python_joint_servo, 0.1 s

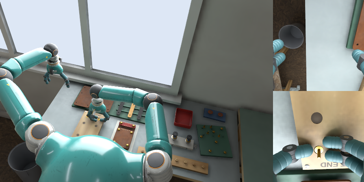R joints 118 17 -85 79 92 -80 -2, 446 134 17, -1 0 -100, 0 100 0, 14, tips 0 -16 129, 12 14 130, -12 16 130. L joints 122 87 -97 84 -74 83 -70, 553 416 132, 0 1 -100, -1 -100 -1, 107, tips 0 63 146, 12 -61 146, -12 -62 146. Torso joints 371. Base. Camera -372 -207 1158, 69 12 -71, 23 -97 7
right.servo_j([2.067, 0.290, -1.491, 1.376, 1.606, -1.391, -0.043])
right.gripper.move(0.014)
right.move_thumb(0.000, -0.016, 0.129)
right.move_index(0.012, 0.014, 0.130)
right.move_middle(-0.012, 0.016, 0.130)
left.servo_j([2.128, 1.525, -1.687, 1.473, -1.295, 1.448, -1.215])
left.gripper.move(0.107)
left.move_thumb(0.000, 0.063, 0.146)
left.move_index(0.012, -0.061, 0.146)
left.move_middle(-0.012, -0.062, 0.146)
torso.move(0.371)
base.move(0.000, 0.000, 0.000)

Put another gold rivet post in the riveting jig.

right.servo_j([2.073, 0.293, -1.484, 1.379, 1.611, -1.398, -0.042])
right.gripper.move(0.015)
right.move_thumb(0.000, -0.017, 0.129)
right.move_middle(-0.012, 0.017, 0.130)
left.gripper.move(0.108)
left.move_thumb(0.000, 0.063, 0.145)
left.move_index(0.012, -0.062, 0.146)
